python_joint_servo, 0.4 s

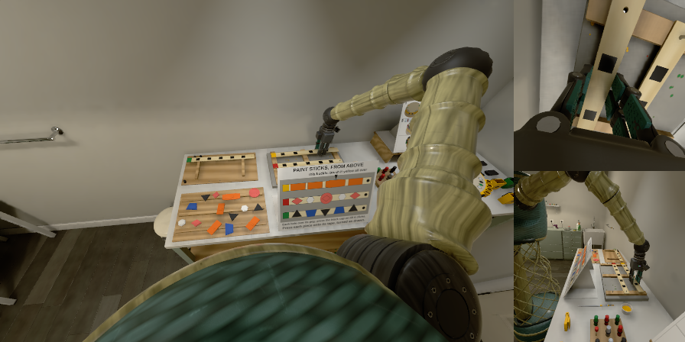R joints 121 60 10 80 -59 -45 -72, 661 -740 61, -1 -1 -100, -93 36 0, 31. Torso joints 824. Base. Head -27 50. Camera 119 -50 819, 58 -29 -77, -45 -89 -1
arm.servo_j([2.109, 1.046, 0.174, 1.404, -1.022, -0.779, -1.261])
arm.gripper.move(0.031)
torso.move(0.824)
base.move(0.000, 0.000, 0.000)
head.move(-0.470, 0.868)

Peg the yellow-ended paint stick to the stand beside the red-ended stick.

arm.servo_j([2.057, 1.061, 0.217, 1.374, -1.001, -0.776, -1.296])
arm.gripper.move(0.022)
